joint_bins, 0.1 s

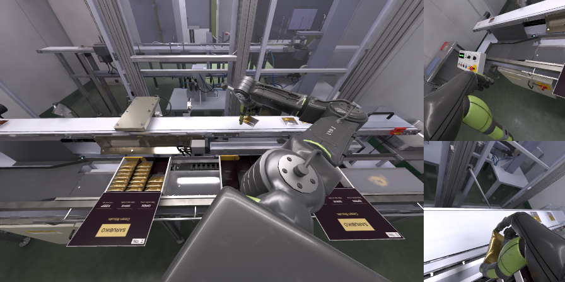R joints 103 110 -101 110 50 -96 94, 251 -645 203, 1 1 -100, -11 -99 -2, 44, tips 15 6 124, 15 86 125, 6 43 68, -10 42 61, -21 40 55. L joints 82 59 -49 120 71 -101 51, 449 252 360, 0 0 -100, -100 0 0, 96, tips 15 12 123, 21 -106 124, 4 -106 125, -13 -107 122, -28 -104 102. Torso joints 388. Base. Head -56 45. Camera 66 -69 624, 40 -58 -71, -83 -56 0

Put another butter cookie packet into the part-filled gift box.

136 123 123 135 131 132 115 78 128 128 128 128 128 128 128 128 128 128 128 128 128 128 128 128 128 128 128 128 128 128 255 128 128 128 128 128 128 128 128 128 128 128 128 128 128 128 129 128 128 128 128 128
